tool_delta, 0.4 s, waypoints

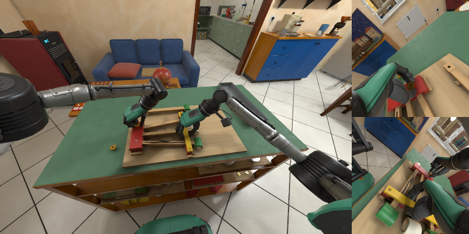R 57 431 318, -5 100 -1, -99 -5 -15, 18, tips 15 31 124, 23 64 125, 6 64 126, -10 43 56, -22 42 51. L -173 417 366, -4 100 1, 99 4 15, 18, tips 14 -31 124, 24 -62 125, 6 -65 125, -10 -42 56, -22 -42 51. Base. Head -8 37. Camera 484, 1 71 71, 100 -2 0

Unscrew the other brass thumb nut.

R500500500500500500485t501511497i500494499m499495498r500500500l500500500 L499500500500499488486t502490497i499503499m500504498r500499500l501501501 B500500500
